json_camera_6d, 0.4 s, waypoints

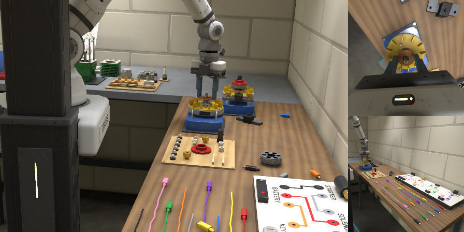R 113 -72 1579, -4 96 28, 89 16 -43, 45. Base. Camera 473, 4 -96 -28
{"arm": {"position": [0.113, -0.072, 1.579], "rotation": [0.455, -0.232, 0.860, 0.890, 0.162, -0.427], "gripper": 0.045}, "base": [0.000, 0.000, 0.000]}

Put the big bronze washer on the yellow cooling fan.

{"arm": {"position": [0.113, -0.062, 1.581], "rotation": [0.455, -0.232, 0.860, 0.890, 0.162, -0.427], "gripper": 0.038}, "base": [0.000, 0.000, 0.000]}
